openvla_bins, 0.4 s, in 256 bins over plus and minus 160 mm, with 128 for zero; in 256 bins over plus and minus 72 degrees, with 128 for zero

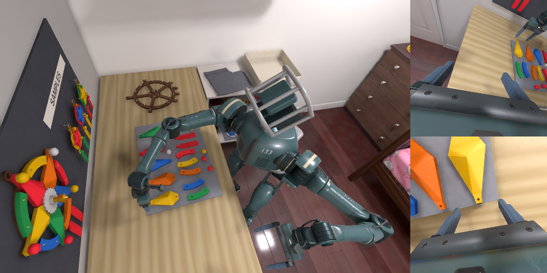R -272 295 1027, -5 59 81, 26 79 -56, 85. L 211 401 792, -79 44 43, -22 -86 46, 110. Base. Camera 1077, 5 -59 -81

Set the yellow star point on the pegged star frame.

128 128 128 128 128 128 78 128 128 128 128 128 128 255 128 128 128
